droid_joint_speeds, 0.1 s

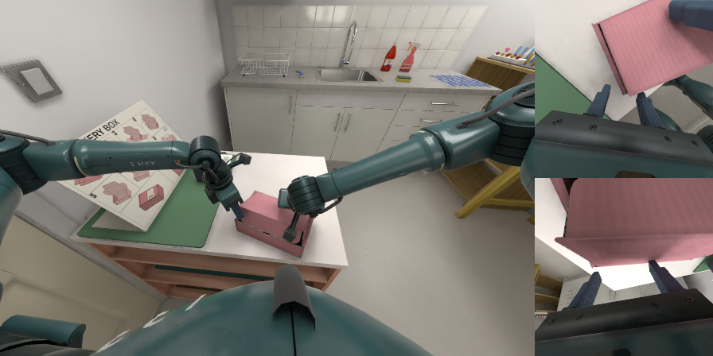R joints 103 16 -123 115 -127 68 -64, 458 -50 101, 55 -3 -83, 7 100 1, 84. L joints 86 46 -98 114 -97 70 15, 420 132 109, 7 -18 -98, -81 -59 5, 46. Torso joints 402. Base. Head 6 43. Camera 111 8 535, 72 7 -69, 10 -100 0

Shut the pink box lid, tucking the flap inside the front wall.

[-0.04, -0.23, -0.01, -0.17, 0.17, 0.15, -0.09, 0.30, 0.19, 0.22, 0.16, -0.08, 0.32, 0.22, -0.34, 0.58, 0.000, 0.000, 0.000, 0.00, 0.00, 0.00]
